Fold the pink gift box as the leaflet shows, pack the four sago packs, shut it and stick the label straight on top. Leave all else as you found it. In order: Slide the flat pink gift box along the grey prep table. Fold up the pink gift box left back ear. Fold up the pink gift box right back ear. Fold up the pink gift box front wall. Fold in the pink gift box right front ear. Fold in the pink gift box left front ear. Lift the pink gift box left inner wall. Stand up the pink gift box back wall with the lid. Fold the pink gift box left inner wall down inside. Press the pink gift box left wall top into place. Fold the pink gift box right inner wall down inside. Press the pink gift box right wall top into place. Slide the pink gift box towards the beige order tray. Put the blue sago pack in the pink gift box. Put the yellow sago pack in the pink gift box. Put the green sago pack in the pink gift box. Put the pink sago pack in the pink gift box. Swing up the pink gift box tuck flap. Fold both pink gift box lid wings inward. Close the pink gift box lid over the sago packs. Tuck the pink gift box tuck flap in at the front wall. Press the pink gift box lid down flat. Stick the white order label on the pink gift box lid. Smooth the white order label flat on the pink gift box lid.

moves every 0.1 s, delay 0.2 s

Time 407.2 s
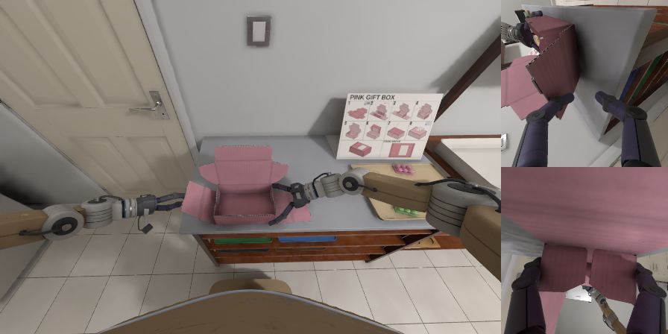C549 R521643326416554503502509400126t500430647i500580642e605572283 L441635324575548544446584499032t500525646i500476647e370558258 E500549

Rt500505502i500489504
Rt500504501i500492503
Rt500502501i500495503 L505493497500499501500
Ri500495503 L515484494500498502500
Rt500502501 L523479494500499503500
Rt500502501i500495502 L526480497500500504500
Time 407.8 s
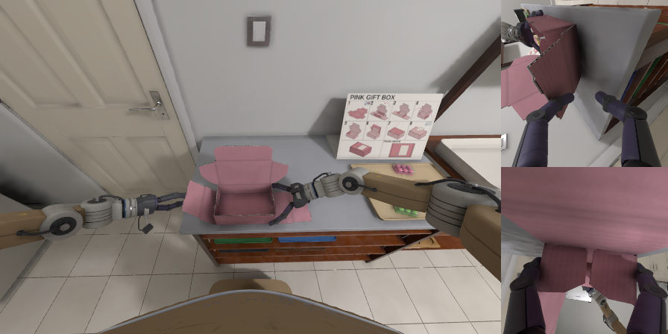C549 R521643326416554503502509400126t500428647i500581642e605572283 L443632323574549546445584498032t500525646i500476647e369557257 E500549

Rt500501500i500497501 L529484500500500504500
Rt500501500i500498501 L531488500500500504500
Rt500501500 L532493499500500504500
Rt500502501i500495502 L532498500500500504500
